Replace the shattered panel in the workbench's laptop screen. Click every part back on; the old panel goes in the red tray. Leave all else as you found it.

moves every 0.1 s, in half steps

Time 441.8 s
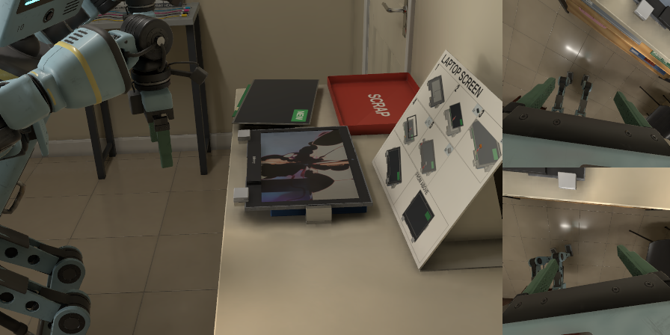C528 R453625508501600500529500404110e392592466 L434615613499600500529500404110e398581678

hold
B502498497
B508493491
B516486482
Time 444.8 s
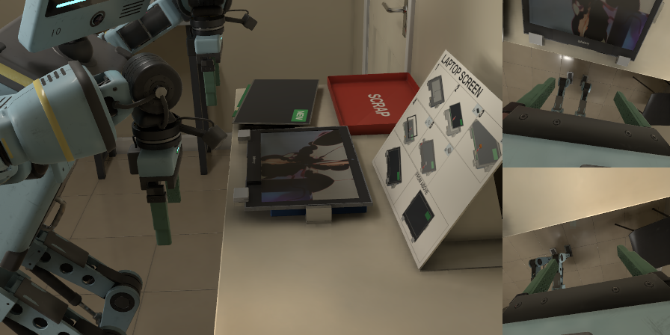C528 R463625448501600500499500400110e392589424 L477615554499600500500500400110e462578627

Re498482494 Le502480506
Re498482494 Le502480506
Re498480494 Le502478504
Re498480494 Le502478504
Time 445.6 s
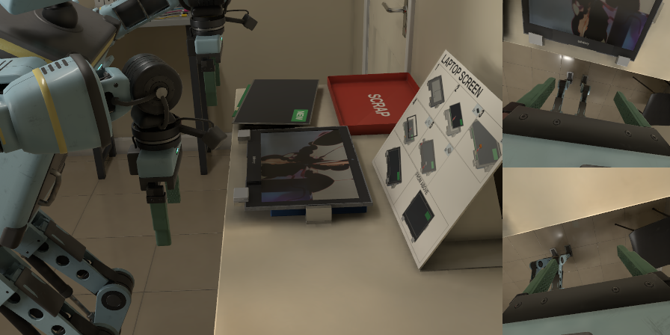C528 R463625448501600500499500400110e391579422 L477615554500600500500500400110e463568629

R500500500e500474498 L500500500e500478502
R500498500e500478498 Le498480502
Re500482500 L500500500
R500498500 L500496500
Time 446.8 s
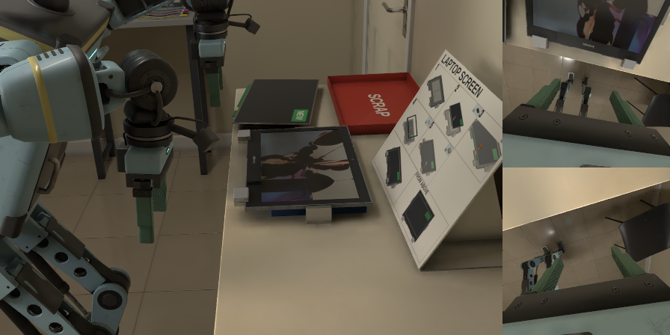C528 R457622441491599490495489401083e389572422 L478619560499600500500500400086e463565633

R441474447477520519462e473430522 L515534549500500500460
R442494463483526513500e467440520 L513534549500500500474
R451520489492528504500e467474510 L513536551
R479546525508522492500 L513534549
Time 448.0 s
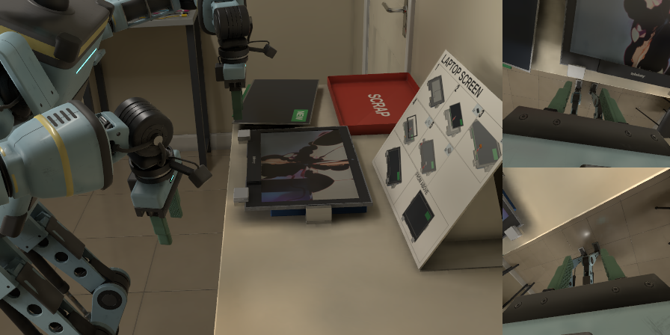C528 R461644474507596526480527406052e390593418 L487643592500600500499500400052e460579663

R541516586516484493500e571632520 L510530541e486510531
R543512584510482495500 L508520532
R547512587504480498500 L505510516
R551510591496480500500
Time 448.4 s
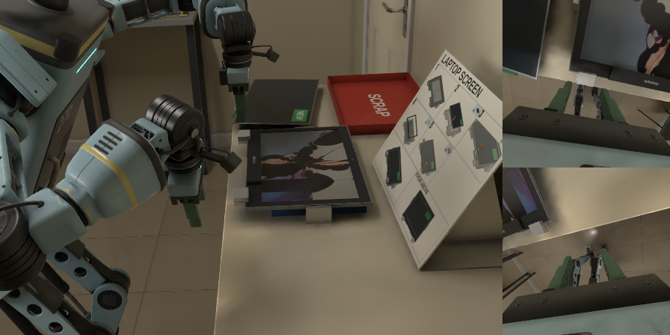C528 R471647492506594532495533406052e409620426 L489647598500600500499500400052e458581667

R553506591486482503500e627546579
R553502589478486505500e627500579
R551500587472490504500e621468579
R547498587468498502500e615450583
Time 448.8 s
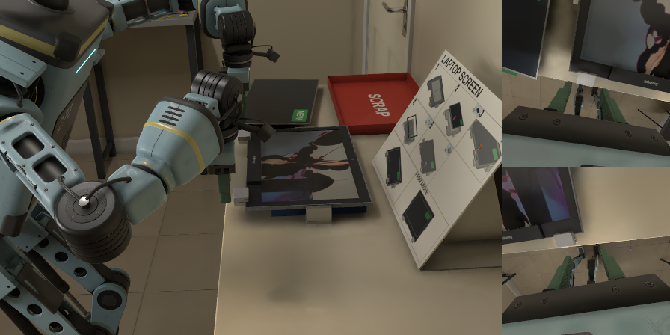C528 R483647512500599515502515401052e436622443 L489646598500600500499500400052e458581667

R543496588466504500500e605438590
R530494568472506500500e574444574
R514496531486504499500e532470536
hold
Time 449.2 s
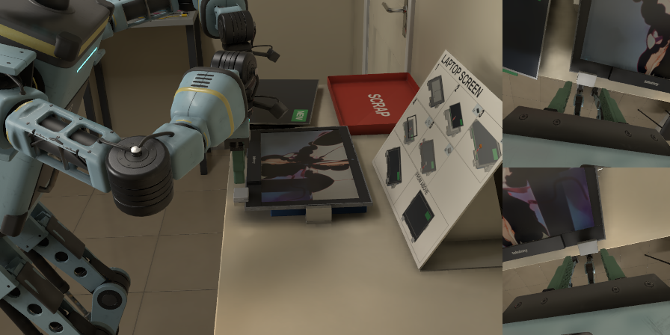C528 R488646523500600499499499400052e453612458 L489647598500600500499500400052e458581667

hold
hold
R500514500e498494492 L502516502
R500526498e495490488 L502532500
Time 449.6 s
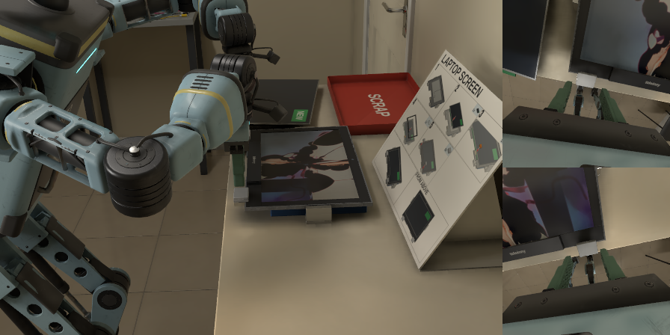C528 R488648523500600499499499400052e452611457 L489649598500600500499500400052e458582667

R500532496e493500488 L502540498
R500532496502502498500e491508490 L502538500
R500534496 L500538500500498500500
R500528498 L502534500
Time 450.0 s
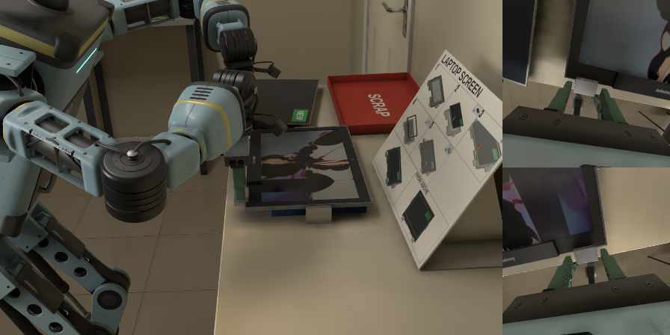C528 R488655522501600500498500400052e451613455 L489657597500600500500500400052e459586666

R500518498 L500522500
L500508500
hold
hold
R500500500500500500460 L500500500500500500460
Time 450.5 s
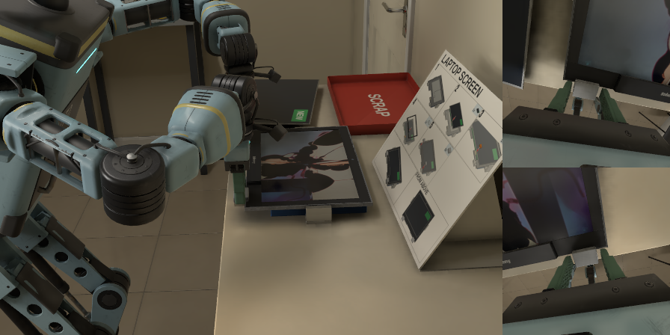C528 R488657522501600500498500400052e450614455 L489659598500600500500500400052e459588666

R500500500500500500460 L500500500500500500460
R500500500500500500460 L500498500500500500460
R500500498500500500490 L500498498498500500490
R500492498500500500490 L500490498498500500490
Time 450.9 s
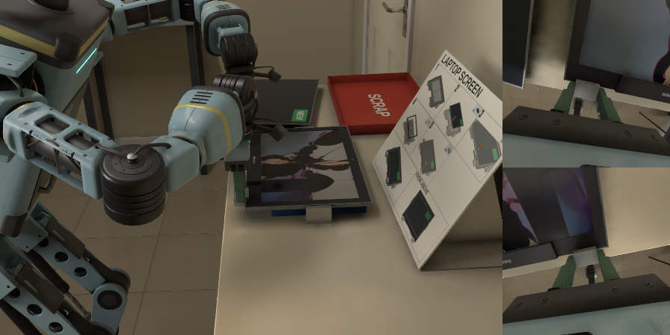C528 R488657522501600501498501400041e450614455 L489659598500600500500500400041e459588666

R500476498500500500490 L500476498500500500490
R500462500 L500462496
R496464506 L498456492
R494480526 L493480474
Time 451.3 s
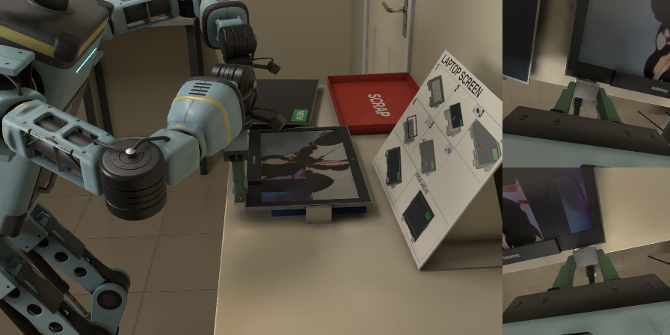C528 R488651522501600501498501400041e451611455 L489653597500600500500500400041e459585666

R487496557 L487498445e520492459
R484512573 L484514429e527496440
R484524571 L484524429
R487540551 L487540449498500500500
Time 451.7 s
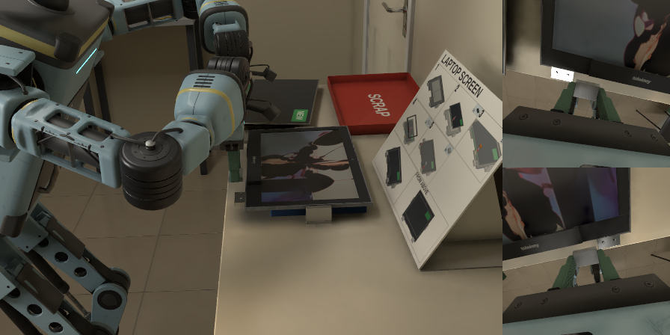C528 R485652536501600500498500400041e457613465 L486655583500600501500501400041e464585655

R491560525 L493560474
R498564508 L498564492
R500552502 L500552500
R500532500 L502532500
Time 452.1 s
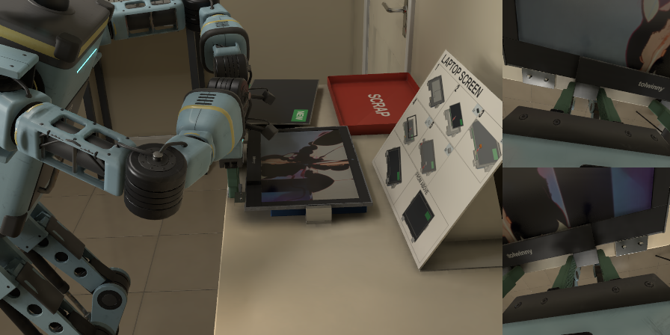C528 R484665539501600501498501400041e456620468 L485667580500600500500500400041e465592652

hold
R500502500 L500502500
hold
hold
R500502500500500500510 L498500500500500500510
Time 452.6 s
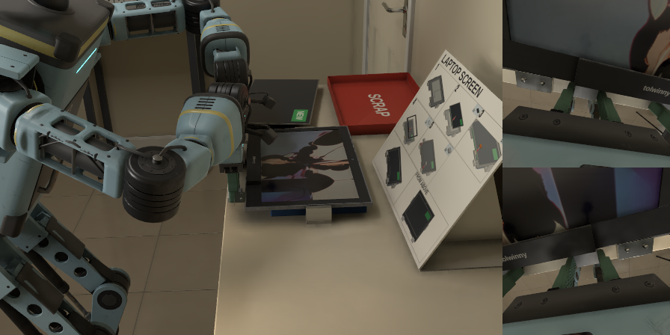C528 R484666539501600501498501400041e456621468 L485669580500600500500500400041e465593651

R500502500500500500507 L500500500500500500509
hold
L500500500
R502480500500494500500e506482500 L498482500
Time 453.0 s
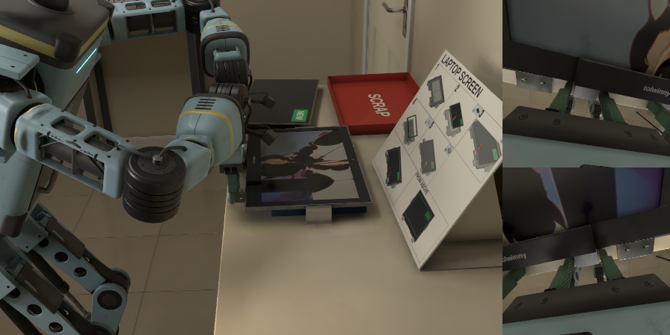C528 R484667539501600501498501400048e456621468 L485669580500600500500500400050e465593652

R504448502500484500500 L498452502
R506436506500476500500 L494446496494506500500e495466510
R509450512500470500500 L483474487486518501500e493488518
R515462511500466500500 L475498483478526501500
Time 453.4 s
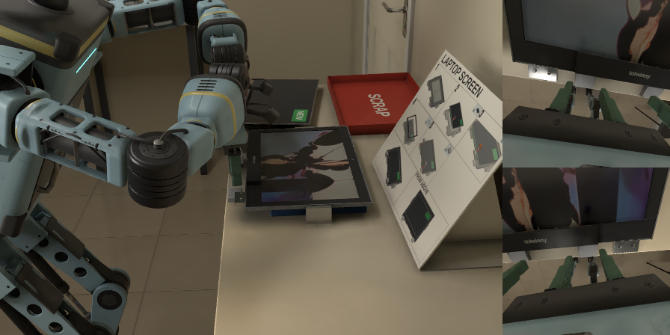C528 R485656541501600501515501401048e458614469 L483660579500600495493495400050e464589654

R517468513500464500500 L475506483476530501500
R513472513498464500500 L477500485476530497500
R511478513498466500500 L477498487476528493500
R511484515500466500500 L481496491477526491500
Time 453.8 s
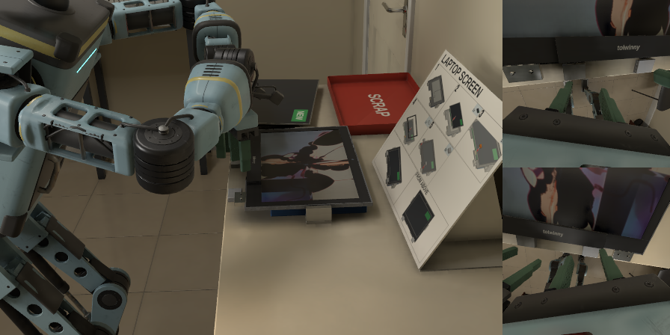C528 R488650543501600500541500409048e461610473 L478661576499597477472477407050e461593662

R509490518500464500500 L484498493477526489500
R509496516500464500500 L488496495479528485500
R507498518500466500500 L490496497481526483500
R507498518500466500500 L492494498481524481500
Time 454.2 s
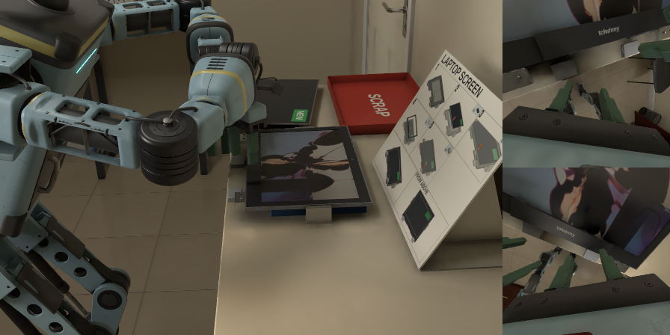C528 R490648547501600500564500423048e462609477 L475660574502592462451468419050e458597669

R507498518500466500500 L492496500483524479500e480504531
R507498518500466498500 L494496500485524475500
R507498516500464498500 L496494502486524473500
R507500516500464500500 L498496502488522473500
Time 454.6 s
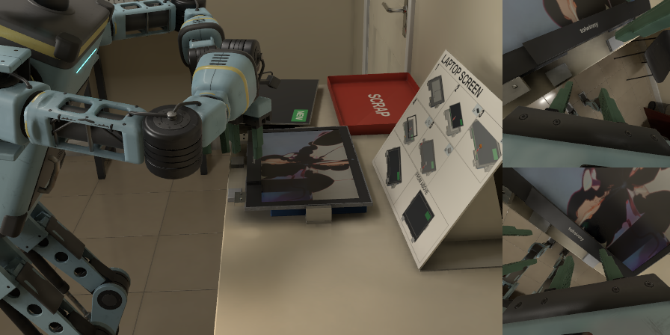C528 R492648551501600500582499442048e464607480 L474659575510586450431470434050e453599676

R507500518500466500500e505490514 L500496504490522473500
R505498518500466500500e505488516 L500498504492520470500
R505496518500464500500e505492516 L500498502494520468500
R507498518500464500500e505494518 L502500502496518468500
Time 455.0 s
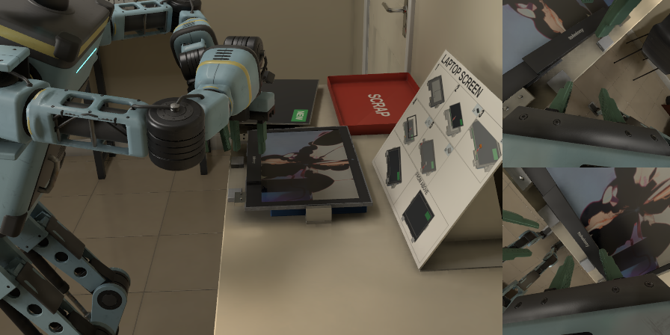C528 R493647555501600500594499467048e465606484 L474658575520579442416483448050e449601681

R509500516500466500500 L502500502498518468500
R507498518500466500500 L502500502498516468500
R507500518500466500500 L504502500500516468500
R505498514500472500500 L502500500500512474500
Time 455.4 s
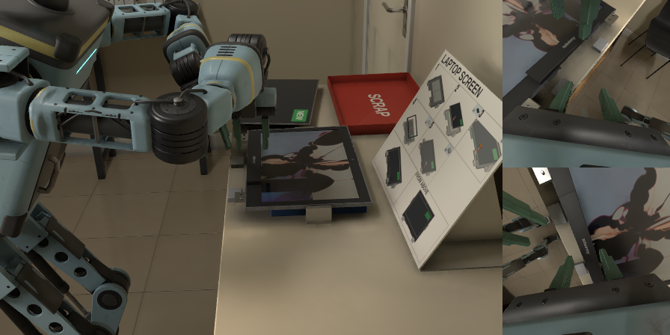C528 R495647558501600500600499492048e466605488 L474659576531572438409504459050e446604684

hold
L500500498500502498500
hold
hold
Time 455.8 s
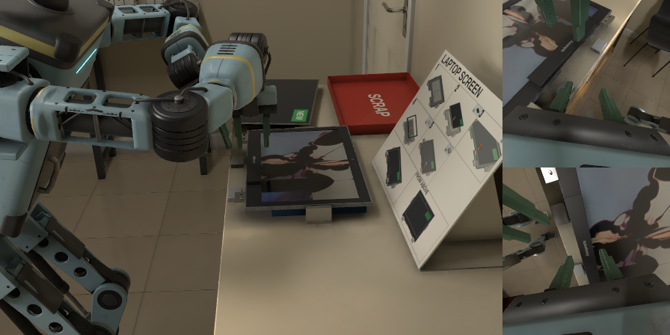C528 R495647559501600500600499498048e466604489 L474659575533571437408509462050e446605684

R500530500
R500558500
R500554498
R500532498
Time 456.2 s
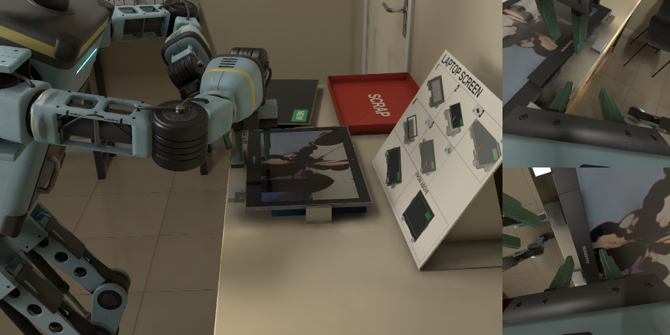C528 R495656559501600500600499498048e465609488 L474659575533571437408509462050e446605684

R498516500
hold
hold
hold
R500500500502500500460
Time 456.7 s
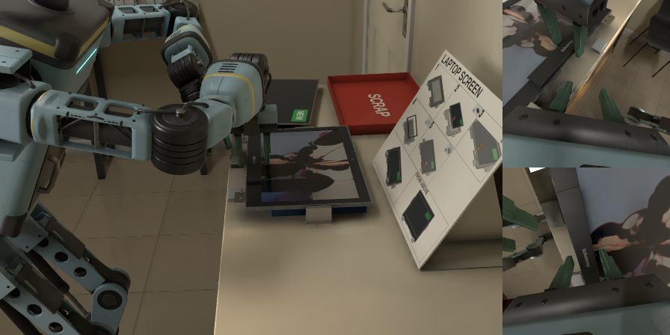C528 R495658559501600500600499498048e465610488 L474659575533571437408509462050e446605684

R500500500502500500460
R500500500500500500460
R500500500500498500469
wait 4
R500482500 L500500500500500500466
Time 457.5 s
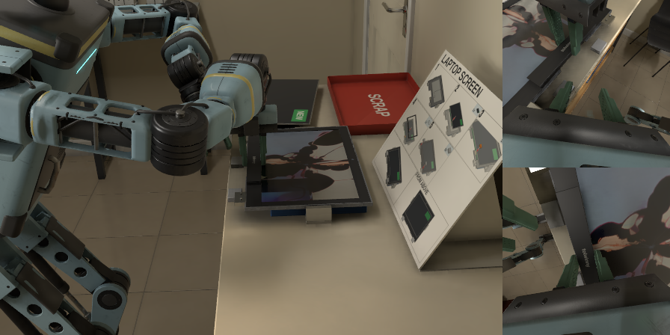C528 R495658559501600501600499498030e465611488 L474659575533571437408509462050e446605684

R500464498
R499448490
R498458474e501472480
R499480448
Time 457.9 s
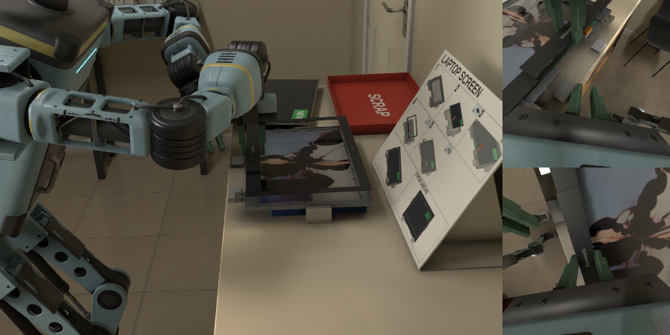C528 R495650556501600501600499499030e465606485 L474659575533571437408509462016e446605684

R499490420
R498498402
R498500396
R496500396
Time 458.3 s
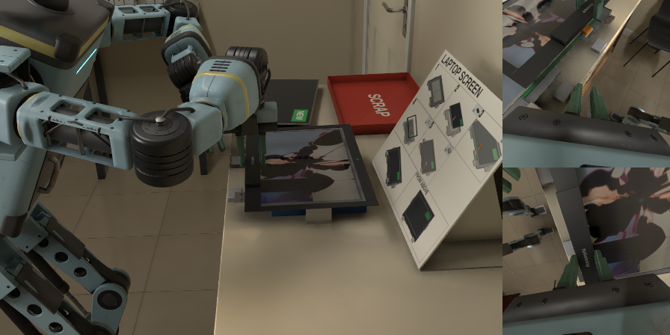C528 R495649540501600501600499499030e459606468 L474659575533571437408509462016e446605684

R498500396
R498500396e455492422
R498502396e452488427
R498500396
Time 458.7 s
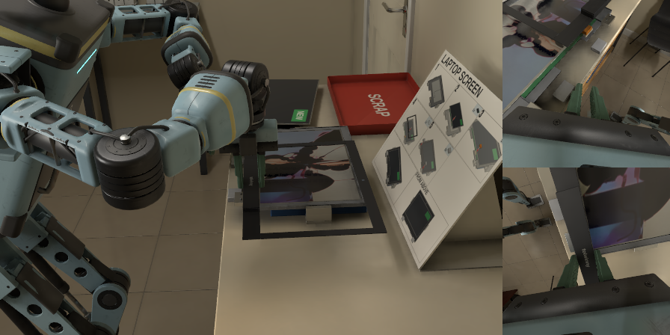C528 R494649514501600501600499499030e449605451 L474659575533571437408509462016e446605684

R498500396 L500500500500500498500
R498500396 L502502500501506486500
R498500396 L504502496502512472500
R498500396 L502504494504514466500
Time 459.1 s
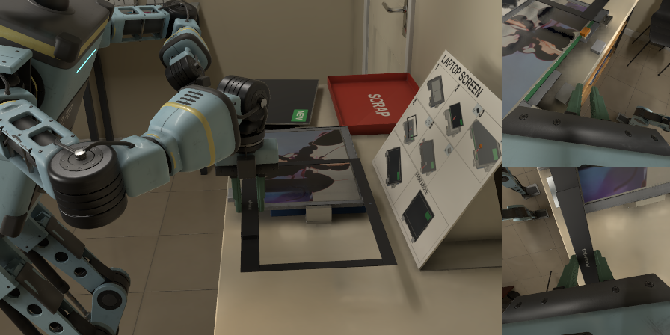C528 R493649491501600501600499499030e437604438 L475659575537567436408519466016e445607685

R498500396 L504504492504512466500
R498502398 L503504490504512466500
R498506398e450486467 L503504486506512464500e502526492
R497524406 L501504484506510464500e503528488
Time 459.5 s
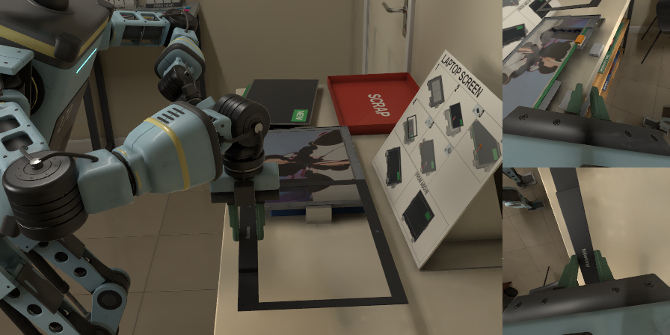C528 R492650469501600501600499499030e425602430 L475660573548558434414544476016e444613684

R495542414 L501506482506508466500
R494558428 L503506480506506466500
R495564440 L503504478506504464500
R496558464 L501502476506502462500
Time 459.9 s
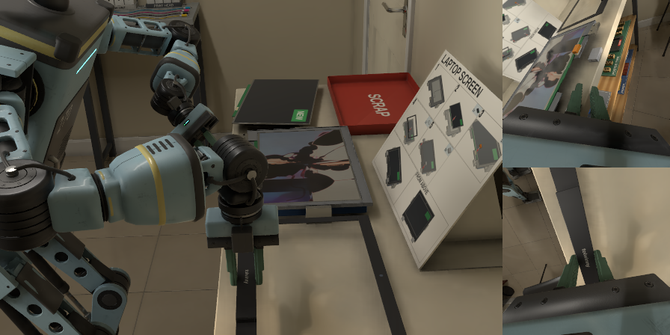C528 R491661452501600501600499499030e418604426 L476661568559547434427567483016e445621680

R499544484 L500500474504500466500
R500524496 L499500484503498480500
R500508500 L500500494
L500500500500500498500
